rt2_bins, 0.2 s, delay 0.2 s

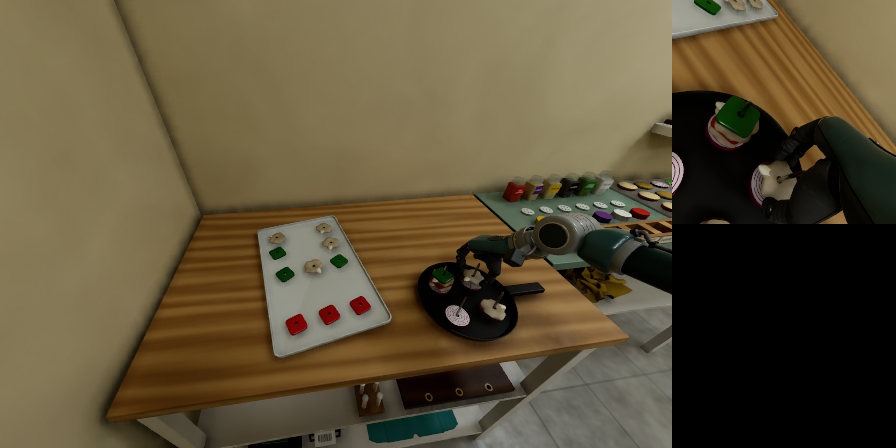R 457 -455 897, -2 0 -100, 97 26 -2, 40, tips 15 17 125, 24 71 126, 6 74 124, -10 42 59, -21 41 53. Base. Head -14 37. Camera 135 -27 1373, 77 -19 -61, -25 -97 0

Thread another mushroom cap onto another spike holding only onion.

0 128 128 128 128 128 128 189 128 128 128 128 128 128 128 128 128 128 128 128 128 128 128 128 128 128 128 128
